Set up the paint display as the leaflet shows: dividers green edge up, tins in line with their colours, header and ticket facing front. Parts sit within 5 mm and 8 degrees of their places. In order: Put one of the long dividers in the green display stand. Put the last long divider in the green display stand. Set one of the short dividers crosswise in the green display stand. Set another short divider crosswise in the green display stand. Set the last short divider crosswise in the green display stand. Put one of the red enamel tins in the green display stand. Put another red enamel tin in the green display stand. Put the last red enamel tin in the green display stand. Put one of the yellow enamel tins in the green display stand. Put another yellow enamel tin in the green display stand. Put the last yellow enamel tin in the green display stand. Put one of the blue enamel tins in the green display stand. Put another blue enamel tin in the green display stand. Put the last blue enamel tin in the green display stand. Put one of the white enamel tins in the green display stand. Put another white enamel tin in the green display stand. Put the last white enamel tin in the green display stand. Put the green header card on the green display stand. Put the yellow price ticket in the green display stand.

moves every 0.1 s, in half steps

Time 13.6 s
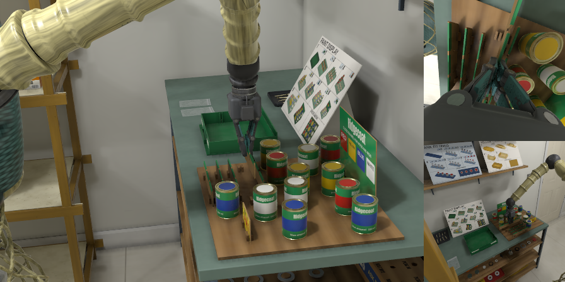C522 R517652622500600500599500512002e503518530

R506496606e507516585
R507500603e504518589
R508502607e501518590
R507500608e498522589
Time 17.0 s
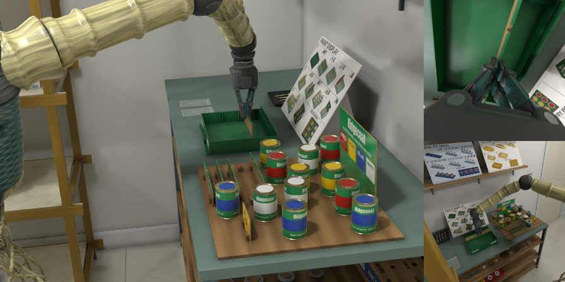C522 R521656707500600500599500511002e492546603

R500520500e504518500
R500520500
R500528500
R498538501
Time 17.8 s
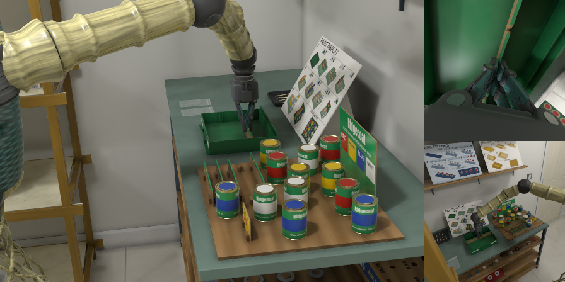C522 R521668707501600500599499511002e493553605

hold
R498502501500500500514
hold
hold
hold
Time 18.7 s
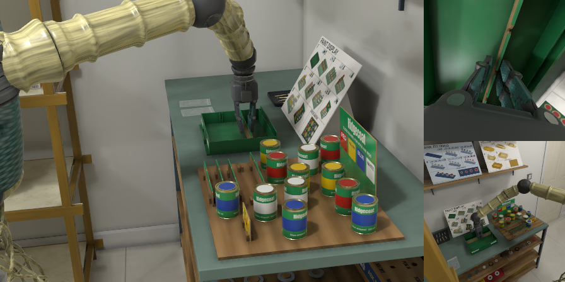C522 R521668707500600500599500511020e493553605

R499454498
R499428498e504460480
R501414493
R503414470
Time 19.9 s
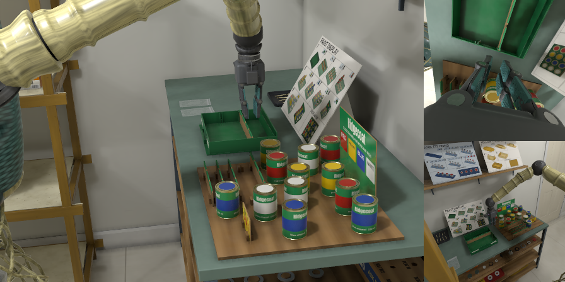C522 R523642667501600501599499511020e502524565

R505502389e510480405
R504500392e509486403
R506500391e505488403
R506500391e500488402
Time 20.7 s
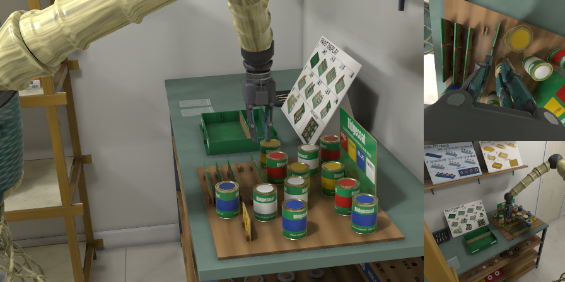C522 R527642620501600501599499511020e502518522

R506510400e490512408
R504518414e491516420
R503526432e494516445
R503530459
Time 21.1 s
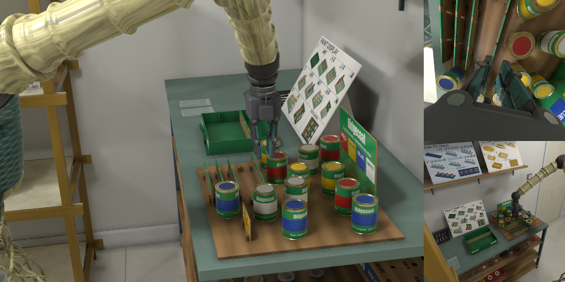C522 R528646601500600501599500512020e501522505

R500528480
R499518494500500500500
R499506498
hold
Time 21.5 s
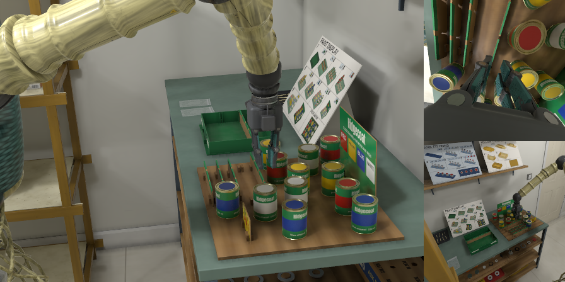C522 R528650598500600501599500512020e501523503

hold
R499498503
hold
R499498503
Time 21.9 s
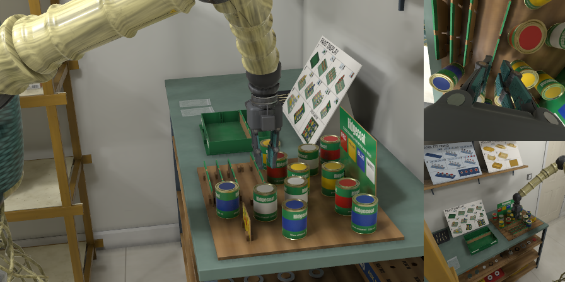C522 R528650598500600501599500512020e501523503

R497498504
hold
hold
hold
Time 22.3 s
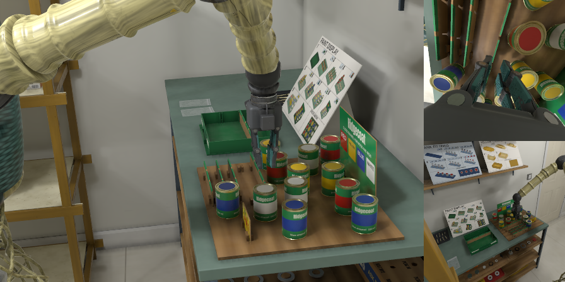C522 R528650598500600501599500512020e501523504

R498520501
R496544500
R496556500e515524522
R496556500e515526517
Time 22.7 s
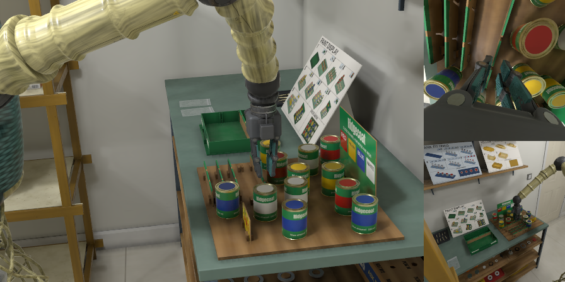C522 R528658598500600500599500512020e503526507

R495550498e513524518
R495542498e510518517
R496524500e506514508
hold
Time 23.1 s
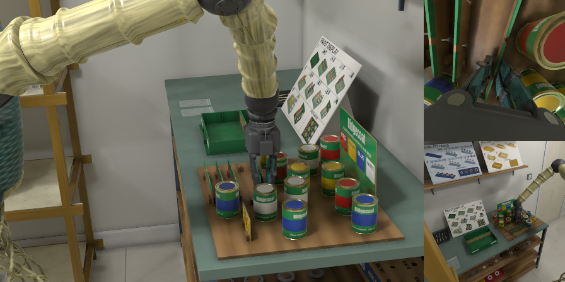C522 R527667598500600500599500512020e505530510

hold
R500498500
hold
hold
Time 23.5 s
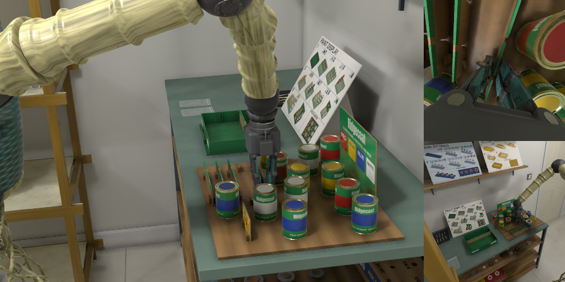C522 R527667598500600501599500512020e505530510

R500500500
R499500498
hold
hold
hold
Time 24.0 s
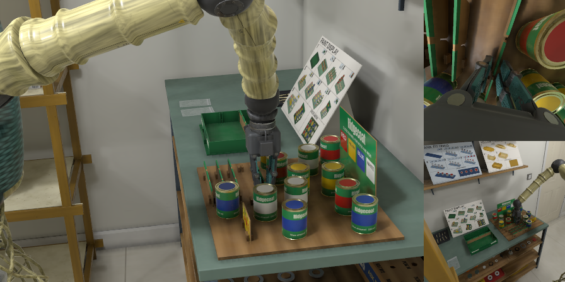C522 R527667598500600501599500512020e505530510

R498500501500500500480
hold
hold
hold
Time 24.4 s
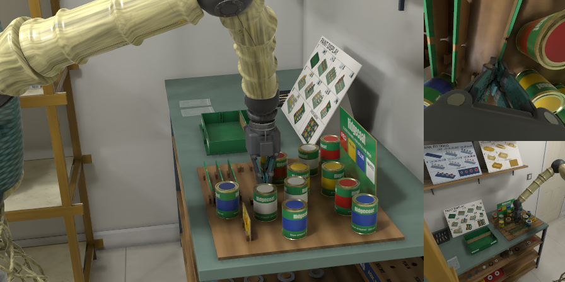C522 R527667598500600501599500512002e505530510

hold
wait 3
R500482500
R500464500
R498450501
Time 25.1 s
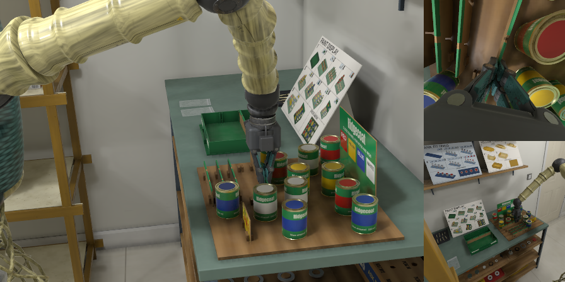C522 R527662598500600501599500512002e504528508

R495442504e486474484
R476446525e490472502
R455458546e494468529
R441476568e501472559
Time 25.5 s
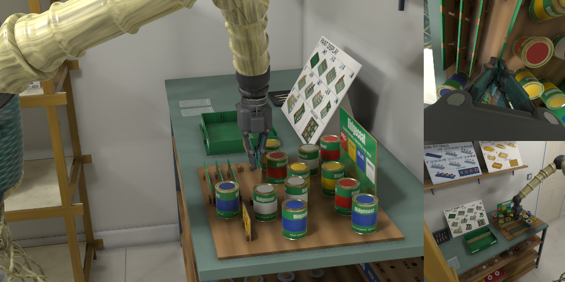C522 R521652604501600501599499512002e502522509

R435490582e505482577
R443498591500502500500e508488591
R456500598e507494599
R467500604500500500500e506500601
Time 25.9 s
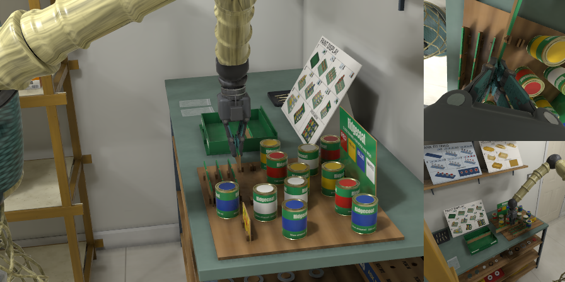C522 R510652621501600500599499511002e503518528

R477500606e503506600
R482500608e501510597
R490498609e498512594
R493498607e494514591
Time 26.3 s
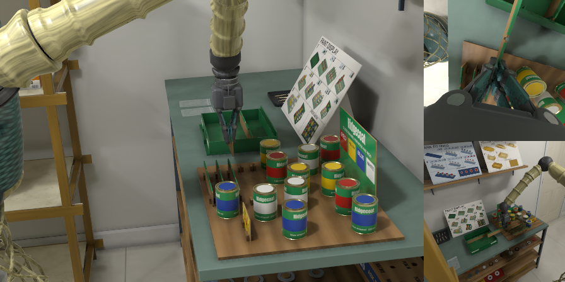C522 R506652647500600499599500511002e503520550

R494500609e494520589
R498500607e491522588
R500500608502502499500e488524587
R502500607e487530586
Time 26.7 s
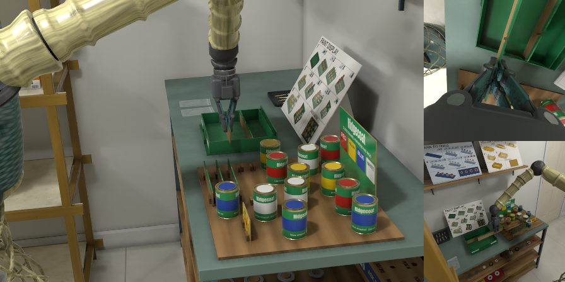C522 R505652670500600499599500510002e501525569

R504500602e485530580
R503500591e485530571
R502504574
R501506555
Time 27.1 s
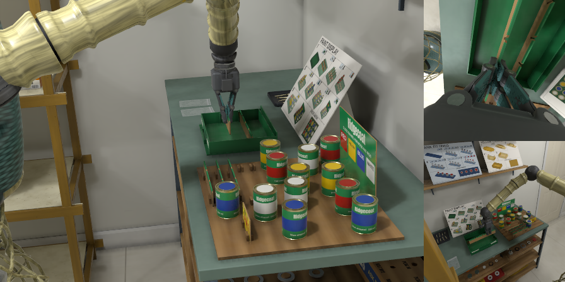C522 R505652689500600500599500510002e498532585

R502508537
R500504520
hold
hold
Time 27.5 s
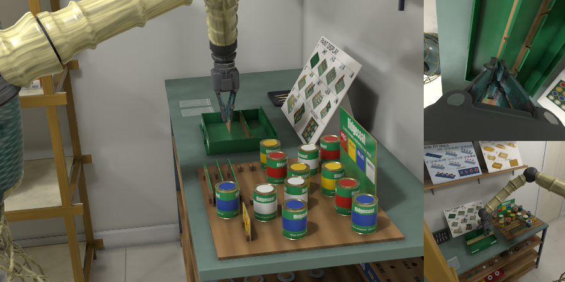C522 R505653692500600500599500510002e496534590

hold
hold
hold
R501510497
R501520497
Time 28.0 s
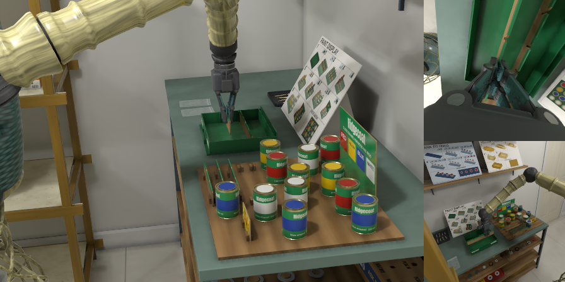C522 R506654692500600500599500510002e496534590

R501524497
R500522500
R500520500
R500520500
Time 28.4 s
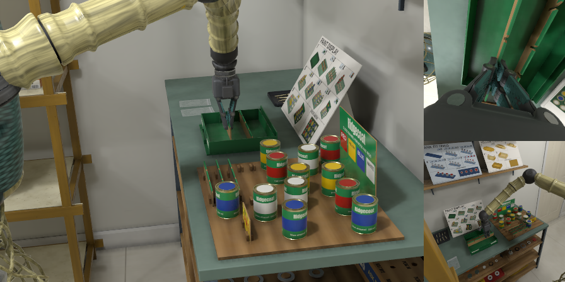C522 R506659692500600500599500510002e497537591

R500528500e507526501
R500536500e508532503
R500538500e504526505
R500530500503500501500e501514506
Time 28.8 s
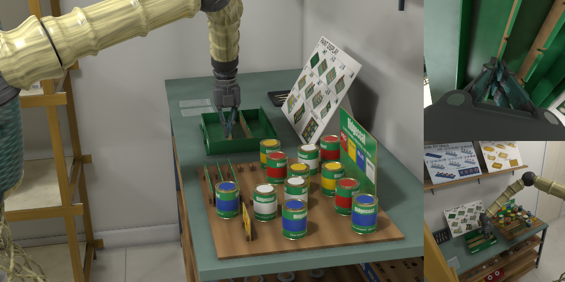C522 R506667692500600500599500510002e498542592

R497518499e500508504
hold
R500502500500500500500
R500502500
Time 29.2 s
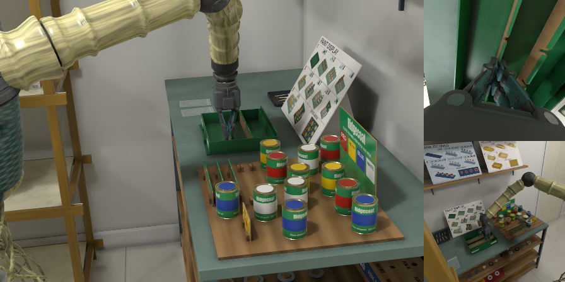C522 R506668692500600501599500510002e497543592

R500502500500500500514
hold
hold
hold
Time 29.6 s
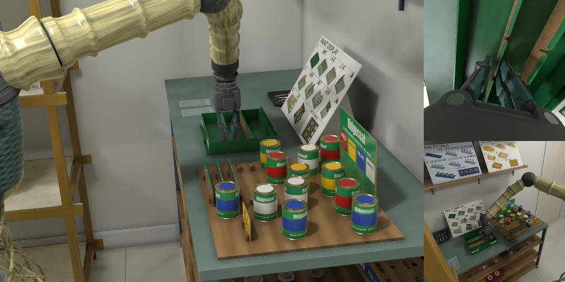C522 R506668692500600501599500510020e498543592

hold
hold
hold
hold
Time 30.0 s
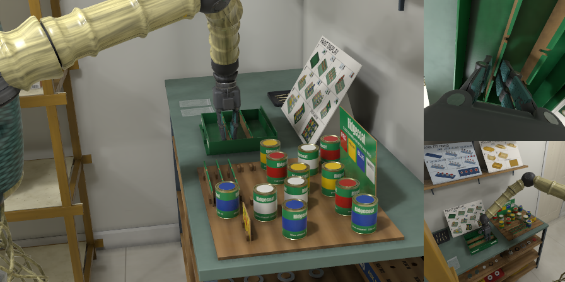C522 R506668692500600501599500510020e497543592

R498478501
R499454498
R505432487e502460472
R513424472e506454457
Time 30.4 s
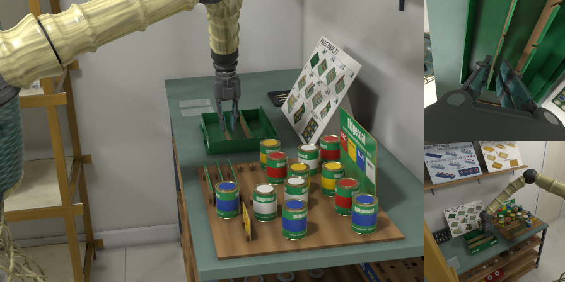C522 R507657690500600501599500510020e497537589

R527438445e514458440
R538460420e521466422
R540482406e523478414
R536494399e522482410
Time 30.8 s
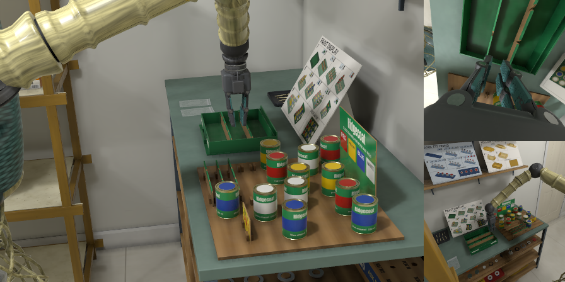C522 R514650673500600501599500510020e501529573

R526500395e517482410
R517500390e515482409
R507498393e510482409
R498500393e506482409
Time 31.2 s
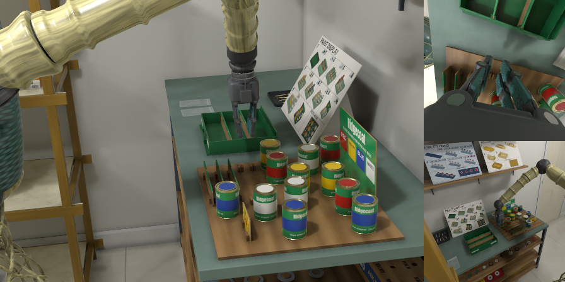C522 R518650653500600501599499510020e505525553

R489500392498498501500e501482409
R483498393e497480409
R477500396e495484410
R475500401e493488415
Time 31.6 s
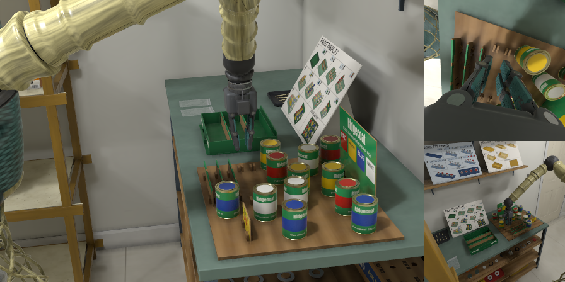C522 R514650627500600501599499511020e504521533

R475500414e491490425
R476498431e491492438
R482500447e491496453
R485498463e493496466
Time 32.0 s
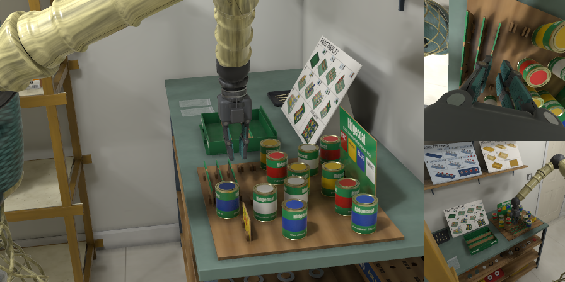C522 R510650613500600501599499511020e502519518

R491500480
hold
hold
hold
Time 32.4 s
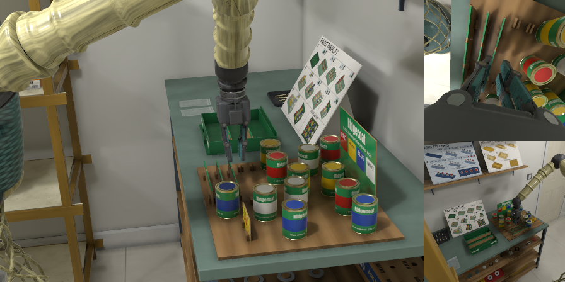C522 R509650611500600501599500511020e502519516

R497522499
R496544500
R496556500e515526526
R496556500e514528524
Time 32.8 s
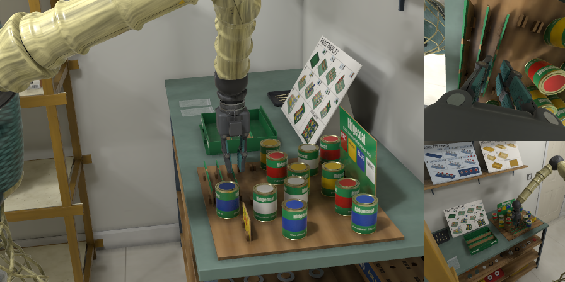C522 R509660611500600500599500511020e504522520

R493552499e513526523
R493542499e510522522
R496524500e506512513
Re502504504
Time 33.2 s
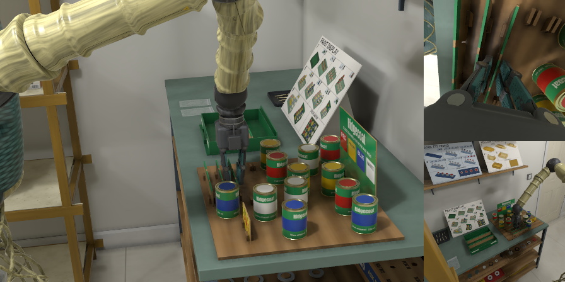C522 R508667611500600500599500511020e506526524

hold
hold
R498498501500500500480
hold
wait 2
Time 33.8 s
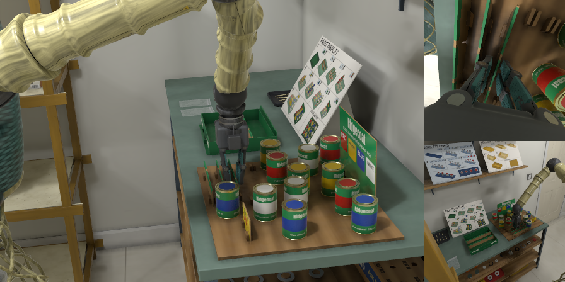C522 R508667611500600500599500511020e506526524

hold
R501500502
hold
hold
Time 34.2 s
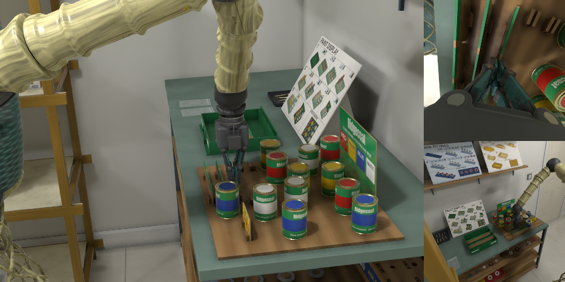C522 R508667611500600500599500511002e506526524

hold
hold
R500484500
R500466500
R498450501e488478479
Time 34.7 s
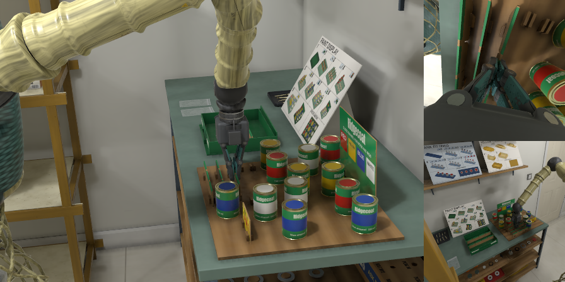C522 R508663611500600501599500511002e505525522

R498442505499504498500e486476480
R501446530499512498500
R502458556498522501500
R504474578498530501500
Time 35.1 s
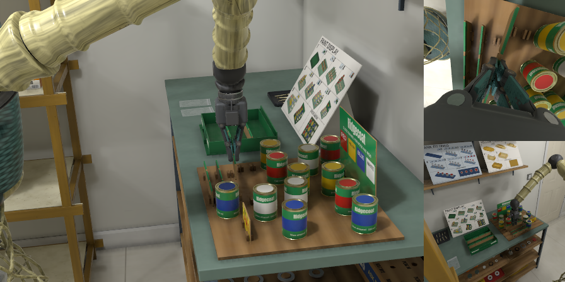C522 R508652619500600500600500500002e503519524

R502488588500534500500e503492581
R502496590502536499500e502500583
R503498587502536499500e499502582
R503500587502534499500e495504584
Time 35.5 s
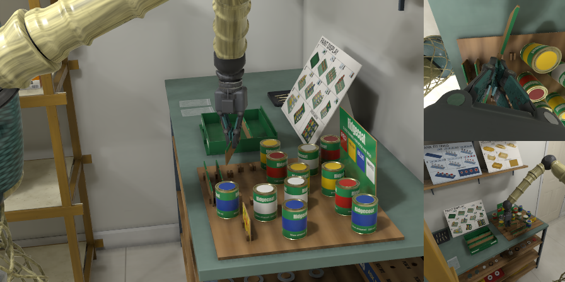C522 R509651638500600500596500473002e503518542

R502500590500534500500e494504585
R502500590500536500500e491506584
R502498590501536497500e490508582
R502500588501534497500
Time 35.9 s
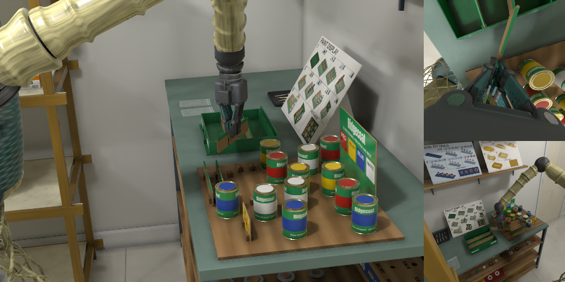C522 R509651657500600499586499449002e501520560

R502500590502536499500
R502500590502536499500
R503498587502534499500
R502500588502534499500e480520574
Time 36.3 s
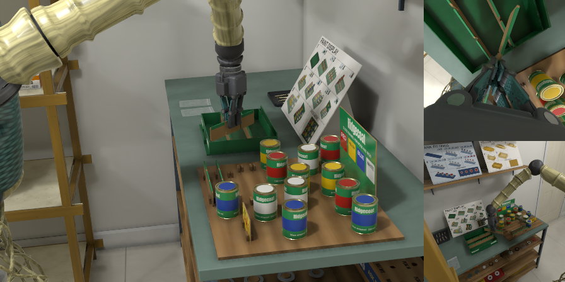C522 R509651676500600500570500429002e497522578

R504500589501536497500e479524572
R504500589501536497500
R502498590502536499500
R502498590502534499500
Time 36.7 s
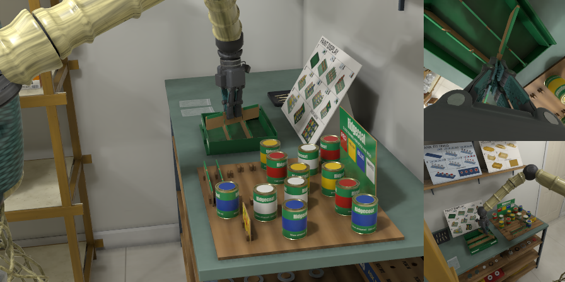C522 R510651693500600500551500414002e492528594

R502500588502534499500
R503500587501536497500e469534570
R503502587501536497500e469544570
R502502579502532499500
